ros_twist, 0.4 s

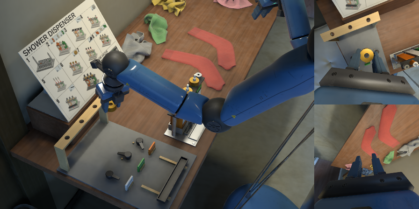R 348 -436 1120, 33 -27 -90, 64 77 0, 32. L 649 231 1051, 24 -14 -96, -51 -86 0, 36. Base. Camera 137 928 1910, 31 -63 -71, -89 -45 1

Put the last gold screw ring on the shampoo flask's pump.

right_twist: {linear: {x: 0.000, y: 0.000, z: 0.000}, angular: {x: 0.00, y: 0.00, z: 0.00}}
right_gripper: {position: 0.032}
left_twist: {linear: {x: -0.162, y: -0.214, z: -0.007}, angular: {x: -0.01, y: 0.00, z: -0.42}}
left_gripper: {position: 0.000}
cmd_vel: {linear: {x: 0.000, y: 0.000}, angular: {z: 0.000}}
